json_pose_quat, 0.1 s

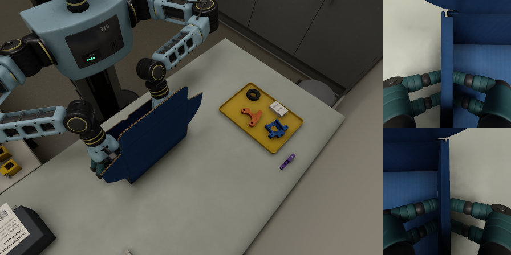R 501 -209 14, 40 3 -92, 6 -100 0, 9, tips 19 -17 107, 19 8 106, -19 9 106, -19 -19 108. L 488 32 10, 40 3 -92, 7 -100 -1, 3, tips 19 10 107, 19 -10 108, -19 -10 107, -19 9 108. Base. Camera 830 -255 739, -34 38 -86, 68 73 6
{"right": {"position": [0.501, -0.209, 0.014], "rotation": [0.007, -0.979, -0.030, -0.203], "gripper": 0.009, "thumb": [0.019, -0.017, 0.107], "index": [0.019, 0.008, 0.106], "middle": [-0.019, 0.009, 0.106], "ring": [-0.019, -0.019, 0.108]}, "left": {"position": [0.488, 0.032, 0.010], "rotation": [0.010, -0.978, -0.031, -0.205], "gripper": 0.003, "thumb": [0.019, 0.010, 0.107], "index": [0.019, -0.010, 0.108], "middle": [-0.019, -0.010, 0.107], "ring": [-0.019, 0.009, 0.108]}, "base": [0.000, 0.000, 0.000]}

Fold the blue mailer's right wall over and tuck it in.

{"right": {"position": [0.502, -0.209, 0.009], "rotation": [-0.001, -0.978, -0.031, -0.207], "gripper": 0.000, "thumb": [0.019, -0.009, 0.101], "index": [0.019, -0.002, 0.098], "middle": [-0.019, -0.002, 0.098], "ring": [-0.019, -0.007, 0.098]}, "left": {"position": [0.488, 0.032, 0.006], "rotation": [0.009, -0.978, -0.026, -0.208], "gripper": 0.000, "thumb": [0.019, 0.002, 0.102], "index": [0.019, 0.003, 0.098], "middle": [-0.019, 0.004, 0.094], "ring": [-0.019, -0.004, 0.098]}, "base": [0.000, 0.000, 0.001]}
